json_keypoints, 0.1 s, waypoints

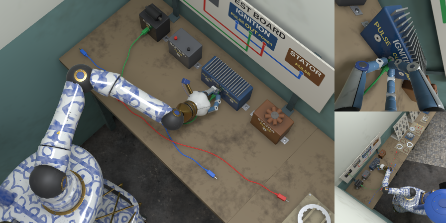R 646 -269 61, 83 -19 -52, 5 -91 42, 6, tips 0 -15 146, 2 1 140, -12 9 146. Camera 6 -545 1550, 30 24 -92, 53 -85 -5
{"arm": {"points": [546.4, -246.1, 123.4, 645.4, -257.3, 55.2, 646.7, -281.3, 66.1], "thumb": [0.0, -15.4, 145.9], "index": [2.3, 1.2, 140.2], "middle": [-12.3, 9.5, 146.0]}}

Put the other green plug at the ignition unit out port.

{"arm": {"points": [547.3, -244.8, 122.8, 645.8, -255.3, 53.3, 647.1, -283.7, 66.6], "thumb": [0.0, -18.4, 145.9], "index": [5.3, 3.2, 141.2], "middle": [-15.3, 10.4, 146.0]}}
